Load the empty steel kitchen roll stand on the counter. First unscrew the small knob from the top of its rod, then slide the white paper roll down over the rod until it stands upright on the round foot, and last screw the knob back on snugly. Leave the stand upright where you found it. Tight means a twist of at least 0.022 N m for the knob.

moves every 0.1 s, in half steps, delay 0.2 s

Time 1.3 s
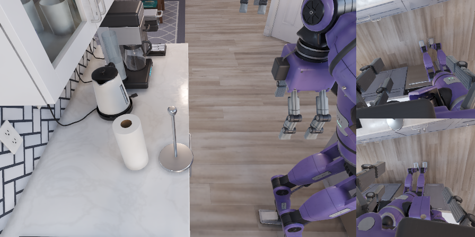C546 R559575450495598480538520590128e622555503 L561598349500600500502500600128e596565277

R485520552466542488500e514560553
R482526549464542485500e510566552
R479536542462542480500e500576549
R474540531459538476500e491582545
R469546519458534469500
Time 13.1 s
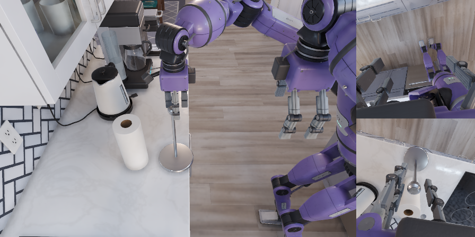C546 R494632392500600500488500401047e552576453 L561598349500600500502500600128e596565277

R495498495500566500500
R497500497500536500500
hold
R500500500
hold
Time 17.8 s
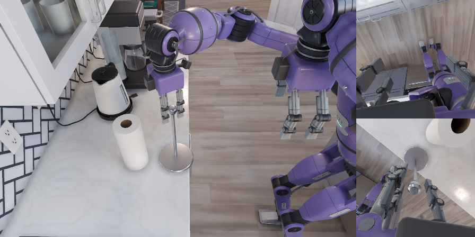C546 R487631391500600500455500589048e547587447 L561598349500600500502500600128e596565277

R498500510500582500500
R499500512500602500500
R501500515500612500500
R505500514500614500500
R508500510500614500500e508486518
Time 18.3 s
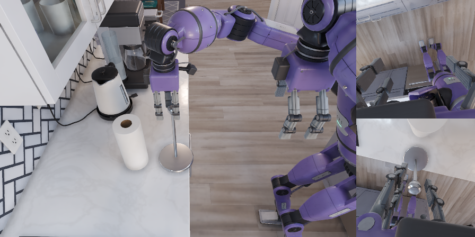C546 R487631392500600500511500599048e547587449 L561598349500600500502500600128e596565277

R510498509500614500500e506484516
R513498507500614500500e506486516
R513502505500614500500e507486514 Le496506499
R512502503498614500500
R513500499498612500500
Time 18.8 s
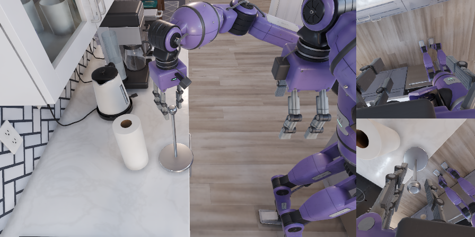C546 R489631395500600500593500536048e549583453 L561598349500600500502500600128e596564277

R512496495500612500500
R512500493500614500500
R511500490500614500500e507480496
R506500491500614498500e508480492
R505500487500614500500e507482489
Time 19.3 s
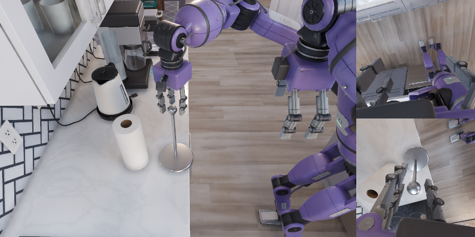C546 R493631395500600500576500435048e551580455 L561598349500600500502500600128e596565277

R503500486500614500500e505484487
R499498485500612500500
R497500489500608500500
R496500491500590500500
R495500495500566500500
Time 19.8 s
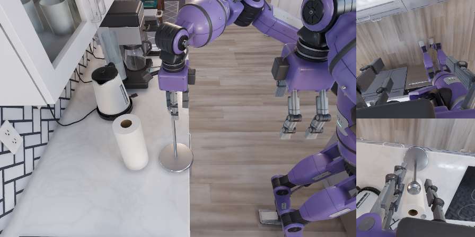C546 R494631391501600500477500403048e552575451 L561598349500600500502500600128e596565277

R497500497500536500500
hold
hold
hold
R500500500500500500479
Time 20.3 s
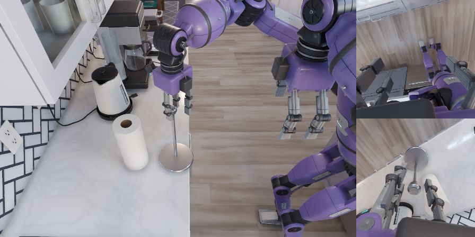C546 R493631390501600500432500427048e553574449 L561598349500600500502500600128e596565277

hold
hold
hold
hold
hold
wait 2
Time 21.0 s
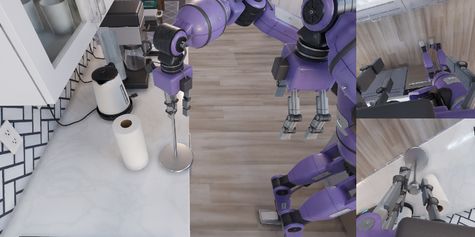C546 R493631390501600500432500427029e553574449 L561598349500600500502500600128e596565277

R501500502500486500496
R503500505500462500500
R504500507500434500500
R503500511500408500500
R503500513500392500500e498508516
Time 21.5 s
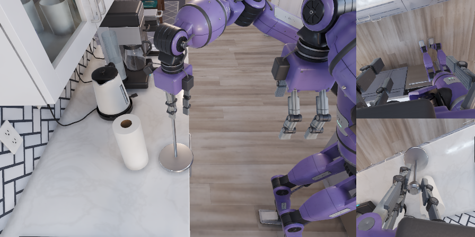C546 R493631390501600500448500414029e552574450 L561598349500600500502500600128e596565277

R501500513500388500500
R497500512498386500500
R495500511498386500500
R491500510500386500500
R490500508500386500500
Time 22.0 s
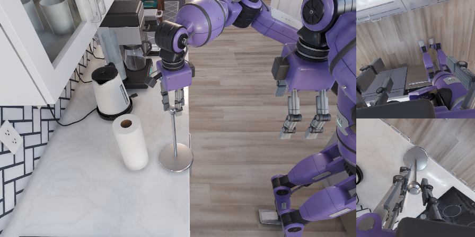C546 R493631394500600500547500412029e551578454 L561598349500600500502500600128e596565277

R489500503500386500500
R489500502500388500500e495512495
R488500499500386500500e496508491
R488500497500386500500e493512488
R489498493500386500500e493512486
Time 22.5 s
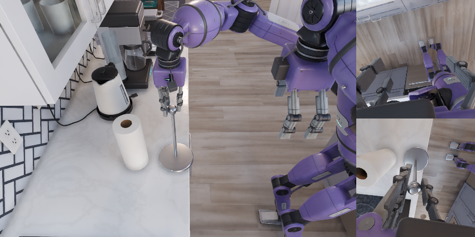C546 R490631396500600500600500500029e550582454 L561598349500600500502500600128e596565277

R490500491500386500500e494510484
R492500490500386500500e495508486
R495498486500386500500
R497500487500386500500
R499500487500386500500
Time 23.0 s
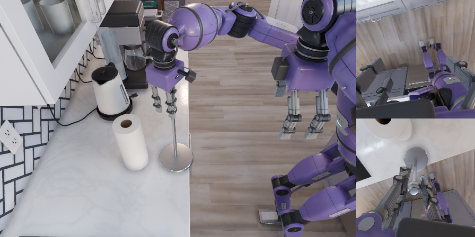C546 R487631394500600500546500589029e548585451 L561598349500600500502500600128e596565277

R503500488500400500500
R504500491500422500500
R503498495500450500500
R502494499500478500500
hold
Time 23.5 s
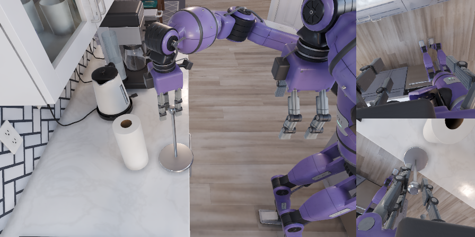C546 R487631391500600500459500591029e547587448 L561598349500600500502500600128e596565277

hold
hold
hold
R500490500
R502482500
R503472505
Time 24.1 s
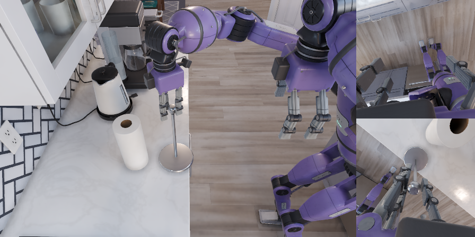C546 R487630391500600500455500589029e547587447 L561598349500600500502500600128e596565277

R506470516
R516478543500508500500
R528492573500516498500
R535500595499524498500
R537502602499530498500e530496604 L497500503
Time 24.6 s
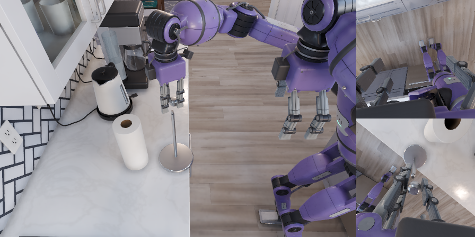C546 R489624395499600500457500590029e548584451 L561598348500600500502500600128e596565277

R538502600500534498500 L486504505501502504500
R538502598500534498500 L469510509504506509500
R537502593500534498500 L445518515506510516500
R533504586500532498500 L425526523507512522500
R523504567500526498500 L413528526508514527500e487506503
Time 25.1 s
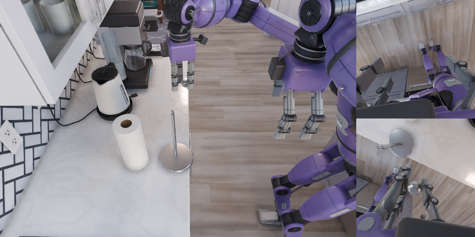C546 R499624421499600500483500599029e557584479 L558599350497600502504498600128e595566278

R516502545500520498500 L409530527509514529500e487508503
R509500521500512498500 L407530529509514529500e483512502
L405532528511516529500e481516502
L403530528511516529500
L405530528511516531500
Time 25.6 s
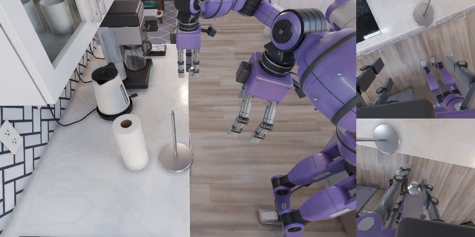C546 R505624437500600500505500600029e565585492 L535607357475596511518494598128e590568279

L406530531511516531500
L408530531511516529500e479522503
L406530531511514529500e478520505
L407528529511514531500e476524505
L407528529511516531500e471528508
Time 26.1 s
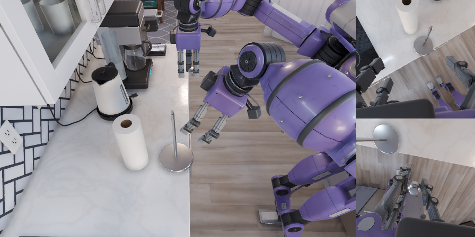C546 R505624437500600500505500600029e565584492 L509615365454585525535491593128e583574280

L407530529511516529500e469530509
L407530529511514529500
L407530529511514529500
L413528528512514528500
L420526524510514527500
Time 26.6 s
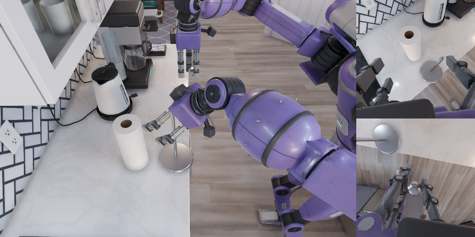C546 R505624437500600500505500600029e565584492 L483623373438568540550495586128e574581283

L440518518507510520500
L460512513505506514500
L480504507
hold
L500498500501500502500
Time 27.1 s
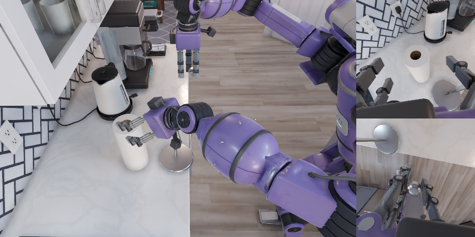C546 R505624437500600500505500600029e565584492 L464630379432552552560500580128e566591288

Le502494500
hold
L500500500
L500504500
L495514503
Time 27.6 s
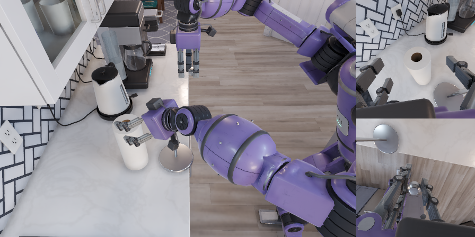C546 R505624437500600500505500600029e565584492 L463629379431550553561500579128e565590288

L492528506
L487552511
L480570516
L475582519
L474582521
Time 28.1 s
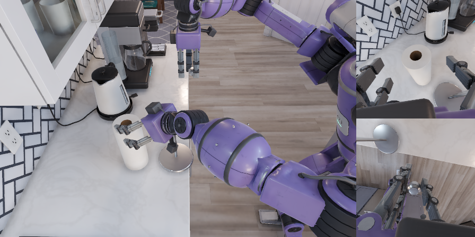C546 R505624437500600500505500600029e565584492 L462636381431550553561500579128e563593289

L472572522
L470558524
L467544525
L468536523
L473528520e479512534
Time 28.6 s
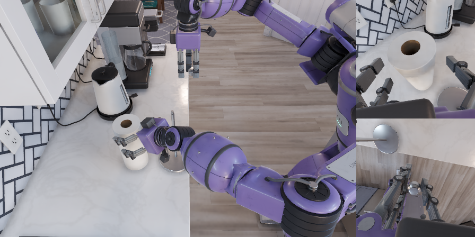C546 R505624437500600500505500600029e565584492 L454656387431550553561500579128e555606297

L480522514
L490508508
hold
hold
hold
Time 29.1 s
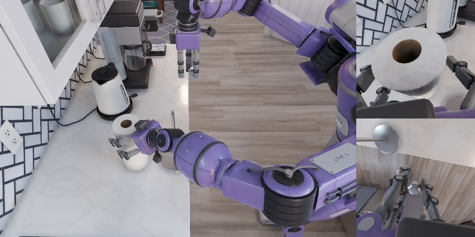C546 R505624437500600500505500600029e565584492 L448663392431550553561500579128e550609304

L498500500500500500460
L498500500500500500460
L500500500500500500460
hold
hold
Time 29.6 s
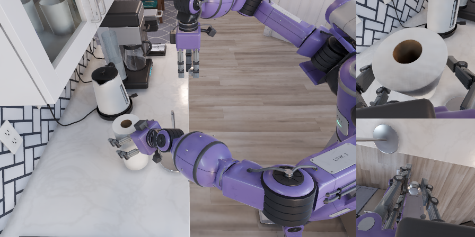C546 R505624437500600500505500600029e565584492 L448663391431550553561500579128e550609305

L500500500500500500460
L500500500500500500474
hold
L500502500
L500496500
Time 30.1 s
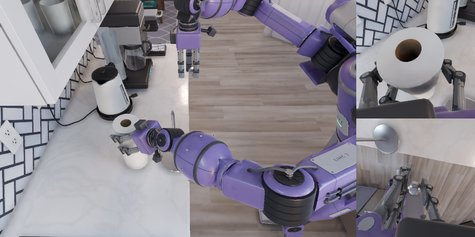C546 R505624437500600500505500600029e565584492 L448663391431550552561500580090e550609305

L500486500
L500466502
L500448502500500500494
L500426500
L500406500
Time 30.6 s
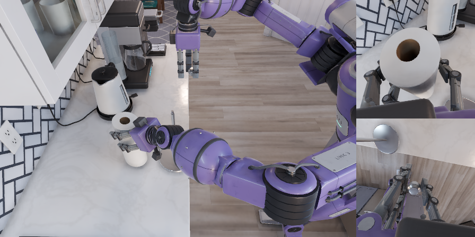C546 R505624437500600500505500600029e565584492 L448658392431550553561500580085e551607304

L500396500
L502394500
L504394499
L510394500
L514394501e516454500
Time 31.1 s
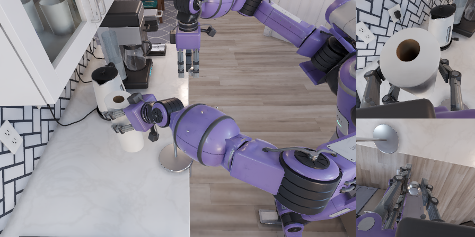C546 R505624437500600500505500600029e565584492 L448632391431550552561500580085e553594304

L518394500
L526398502
L533402502500498500500
L549410502500496500500
L569424502500496500500e538450480
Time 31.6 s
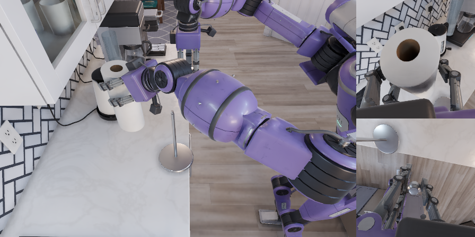C546 R505624437500600500505500600029e565584492 L453603392431550552560500580084e558582303

L585446504500494500500e546452472
L596466505500492500500
L598486505500492500500
L592496504500492500500
L569502502500494498500
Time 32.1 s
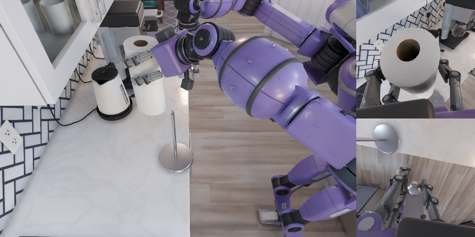C546 R505624437500600500505500600029e565584492 L475587393427550548555500583084e568570297

L545502503
L522502503
L506502501500500500500
hold
hold
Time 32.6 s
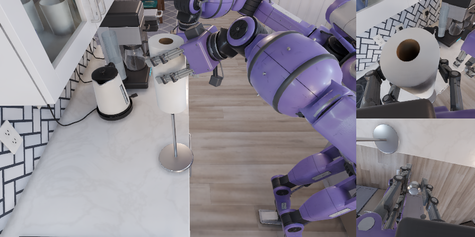C546 R505624437500600500505500600029e565584492 L489587393426550545552500585084e575567292

L502516499e502498500
L502532499
L502542499
L502550500
L500564500
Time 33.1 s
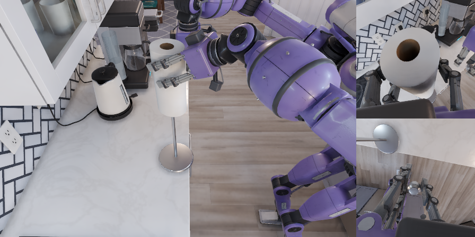C546 R505624437500600500505500600029e565584492 L489592393426550545552500586084e575568291

L500578500
L500594500e485530494
L500604500
L500608500
L502610500
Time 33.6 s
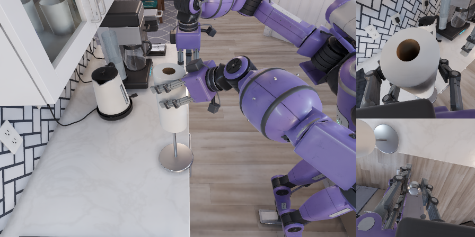C546 R505624437500600500505500600029e565584492 L489613393426549545552500586084e572575290

L502608500e476552498
L500606498e474556504
L502602499e475556502
L502594500
L500572498
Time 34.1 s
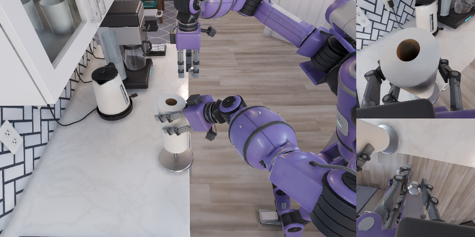C546 R505624437500600500505500600029e565584492 L489643393426550545552500586084e565589289

L500546500
L502530500
L502522500
L500512498
L500504500
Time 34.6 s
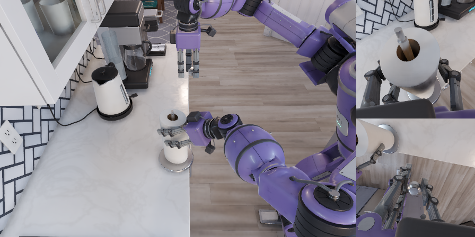C546 R505624437500600500505500600029e565585492 L489659393426550545552500585084e561601290

hold
hold
L500500500
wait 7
L500500500500500500540
L500500500500500500540
L500500500500500500540
L500500500500500500540
L500500500500500500540
